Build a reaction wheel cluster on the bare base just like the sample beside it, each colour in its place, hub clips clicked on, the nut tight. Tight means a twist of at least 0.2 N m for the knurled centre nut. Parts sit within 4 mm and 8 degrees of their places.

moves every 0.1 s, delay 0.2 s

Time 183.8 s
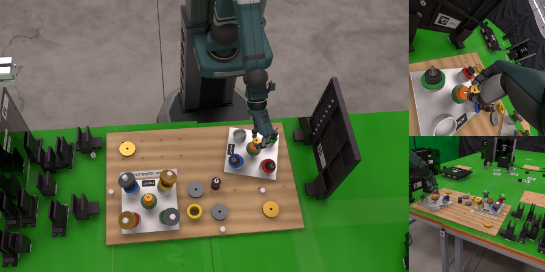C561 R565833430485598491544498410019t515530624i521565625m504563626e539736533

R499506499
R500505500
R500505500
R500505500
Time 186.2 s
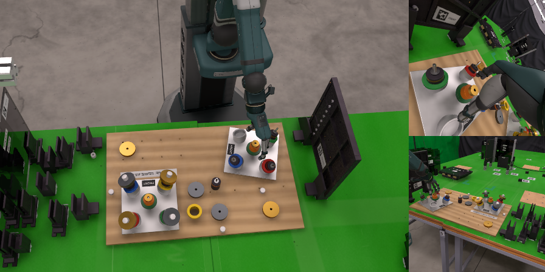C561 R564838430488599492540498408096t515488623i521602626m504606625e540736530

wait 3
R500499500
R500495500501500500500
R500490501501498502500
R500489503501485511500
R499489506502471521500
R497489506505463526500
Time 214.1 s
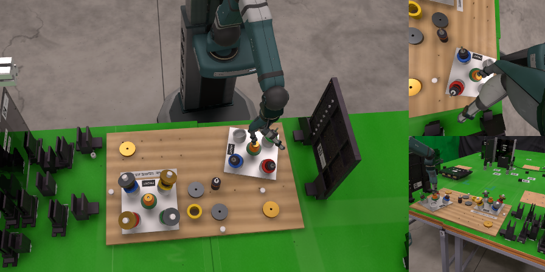C561 R573826423552580469431560541096t515487623i521606624m503612624e545741512

R500501516499444500500m501497501
R498500516500444500500m501497501
R494500514500444500500m500497501
R491500513500445500500
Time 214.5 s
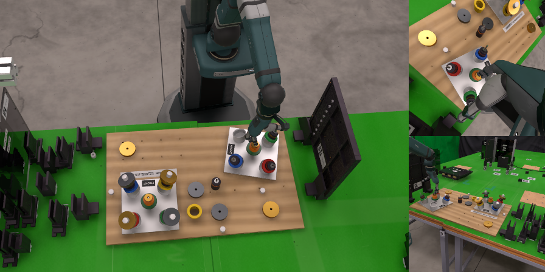C561 R574827432558580518424560476096t515488623i521606624m504610624e544740515

R488500511500445500500
R486500508500444500500m500499500
R485501505500444500500
R484501502500444500500
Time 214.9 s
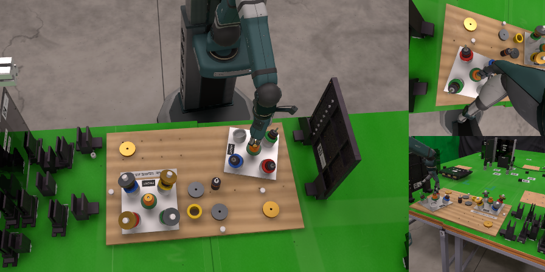C561 R569827439525580554467560427096t515488623i521606624m504607625e543740515

R484500498500444500500
R485500495500444500500
R486500492500444500500
R488500490500444501500
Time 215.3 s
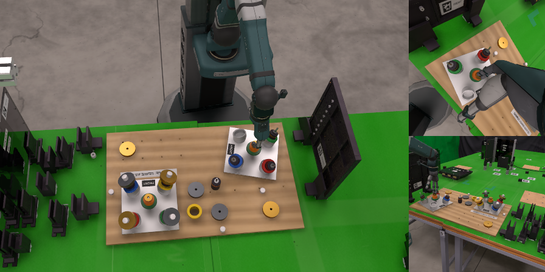C561 R560827439476580555532560426096t515488623i521606624m504607625e543740514

R491500487500444500500
R493500486500444500500
R496500485500444501500
R500500484500444500500
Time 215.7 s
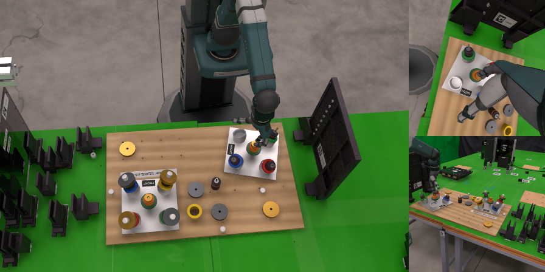C561 R554827433443580518576560475096t515488623i521606624m504607625e543741511

R504500484500444500500
R506500485500445500500
R509500488500444500500
R512500490500444500500
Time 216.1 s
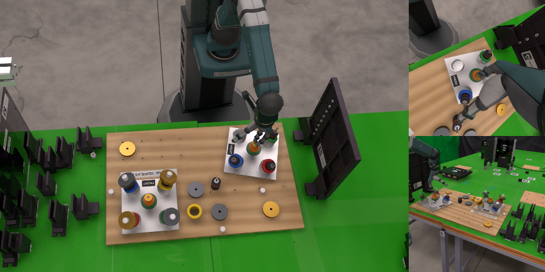C561 R554827425445580475573560533096t515488623i521606624m504607625e544742509

R514499492500444500500
R515499495500445500500
R511504497500459500500
R505511499500482500500
